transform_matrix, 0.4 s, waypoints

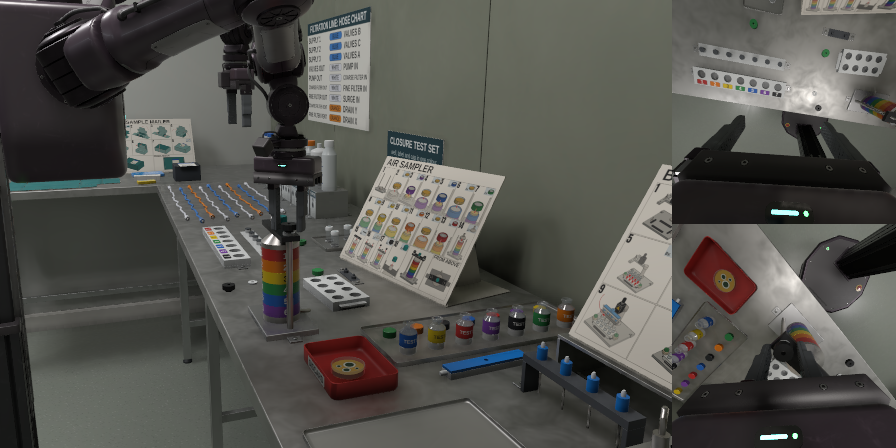R 389 -176 211, 0 0 -100, -73 68 0, 37. L 435 271 366, 0 0 -100, 0 -100 0, 110. Base. Camera 22 -1150 454, 42 88 -23, 90 -43 1
right matrix: -0.680 -0.733 -0.003 0.389 -0.733 0.680 0.001 -0.176 0.001 0.002 -1.000 0.211; gripper: 0.037
left matrix: 1.000 -0.001 -0.002 0.435 -0.001 -1.000 -0.001 0.271 -0.002 0.001 -1.000 0.366; gripper: 0.110
base: 0.000 0.000 0.000

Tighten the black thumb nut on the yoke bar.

right matrix: 0.133 -0.991 0.000 0.389 -0.991 -0.133 0.004 -0.177 -0.004 0.000 -1.000 0.211
left matrix: 1.000 0.000 -0.001 0.435 0.000 -1.000 -0.001 0.270 -0.001 0.001 -1.000 0.366
